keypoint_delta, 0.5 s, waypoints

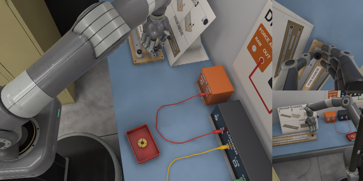R 59 760 695, 0 100 0, -84 0 -54, 22, tips 0 -23 176, 30 20 178, 0 22 178, -30 21 178. Camera 820, -4 86 51, 100 5 0

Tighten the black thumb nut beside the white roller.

R499500500488500478511500523t500517493i500491497m500488496r500492498
